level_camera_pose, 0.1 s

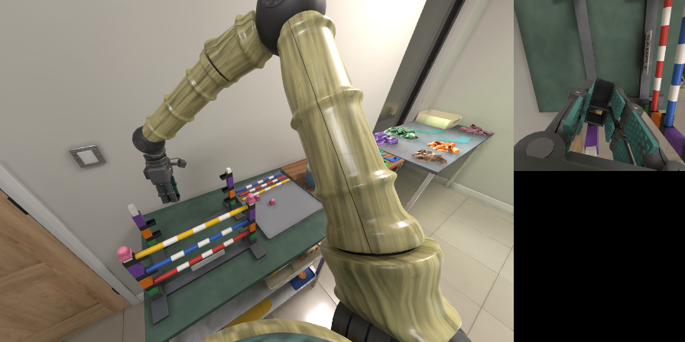R -333 454 485, -1 100 -1, 21 0 -98, 26. Base. Camera 744, 0 57 82, 100 0 0
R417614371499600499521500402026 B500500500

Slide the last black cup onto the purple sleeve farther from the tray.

R406608367499600500537500407020
